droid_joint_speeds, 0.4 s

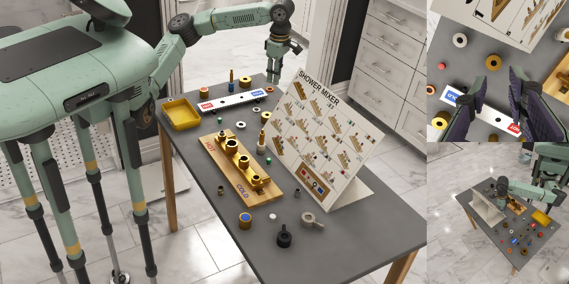R joints -23 110 74 85 70 107 12, 706 -204 221, 0 0 -100, -98 -18 0, 27. Torso joints 618. Base. Camera -396 -980 1022, 55 54 -64, 70 -71 0

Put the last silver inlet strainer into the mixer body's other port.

[0.22, -0.05, 0.01, 0.45, -0.05, -0.16, -0.21, 0.77, 0.000, 0.000, 0.000, 0.000]
